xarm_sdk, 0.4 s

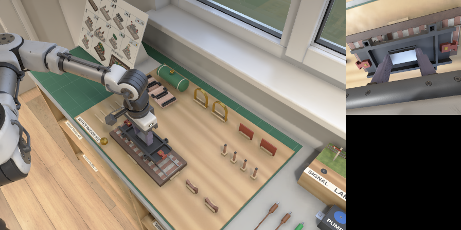R 585 -30 89, 0 0 -100, 16 99 0, 50. Base. Camera 236 -476 817, 49 44 -75, 62 -78 -5
arm.set_servo_cartesian([585.2, -30.4, 89.1, 179.9, -0.1, 170.7])
arm.set_gripper_position(383)
base.move(0.0, 0.0, 0.0)

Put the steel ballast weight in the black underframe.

arm.set_servo_cartesian([585.2, -30.4, 88.9, 179.9, -0.1, 170.7])
arm.set_gripper_position(499)
